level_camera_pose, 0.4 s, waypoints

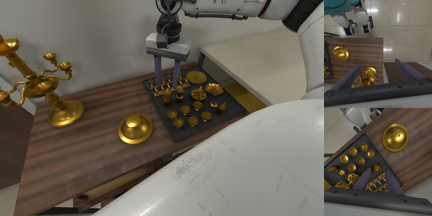R 18 335 391, 0 100 -1, -93 0 37, 54. L -422 152 109, 0 100 0, -85 0 -53, 128. Base. Head -32 52. Camera 476, 0 78 62, 100 0 0
R505584348500600499407500537054 L394538277500600500415500447128 B500500500 E500500

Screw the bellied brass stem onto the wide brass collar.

R505598348500600500407500537054
